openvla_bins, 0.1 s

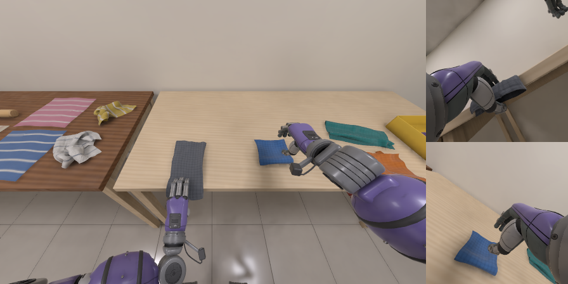R 242 3 487, -1 27 96, 0 -96 27, 44, tips 15 17 124, 21 76 125, 4 76 125, -12 77 122. L -98 171 520, -1 -38 92, 0 92 38, 52, tips 15 -14 125, 21 -81 125, 4 -81 125, -13 -81 121. Base. Head 0 48. Camera 1292, 0 -67 -74

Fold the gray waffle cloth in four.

128 128 128 128 128 128 116 128 128 128 128 128 128 128 128 128 128 128 128 128 129 126 128 128 128 114 128 130 129 128 129 129 128 130 129 128 126 128 128 128 128 128 128
